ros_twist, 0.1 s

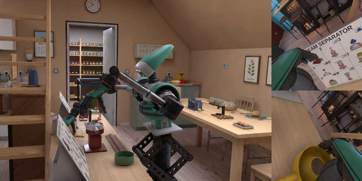R 605 -184 47, 2 0 -100, 77 64 1, 96, tips 15 -14 122, 21 109 123, 4 110 124, -13 106 121, -28 101 104. L 490 392 329, 0 0 -100, -98 -20 0, 96, tips 15 12 123, 21 -106 124, 4 -106 125, -13 -107 122, -28 -104 102. Base. Camera 627 1655 598, -26 -96 -12, -96 26 2

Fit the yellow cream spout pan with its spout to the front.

right_twist: {linear: {x: -0.065, y: 0.074, z: 0.229}, angular: {x: 0.00, y: 0.00, z: 0.09}}
right_gripper: {position: 0.093}
right_thumb: {thumb_x: 0.000, thumb_y: 0.000, thumb_z: 0.000}
right_index: {index_x: 0.000, index_y: 0.000, index_z: 0.000}
right_middle: {middle_x: 0.000, middle_y: 0.000, middle_z: 0.000}
right_ring: {ring_x: 0.000, ring_y: 0.000, ring_z: 0.000}
right_little: {little_x: 0.000, little_y: 0.000, little_z: 0.000}
left_twist: {linear: {x: 0.000, y: 0.000, z: 0.000}, angular: {x: 0.00, y: 0.00, z: 0.00}}
left_gripper: {position: 0.096}
left_thumb: {thumb_x: 0.000, thumb_y: 0.000, thumb_z: 0.000}
left_index: {index_x: 0.000, index_y: 0.000, index_z: 0.000}
left_middle: {middle_x: 0.000, middle_y: 0.000, middle_z: 0.000}
left_ring: {ring_x: 0.000, ring_y: 0.000, ring_z: 0.000}
left_little: {little_x: 0.000, little_y: 0.000, little_z: 0.000}
cmd_vel: {linear: {x: 0.000, y: 0.000}, angular: {z: 0.00}}
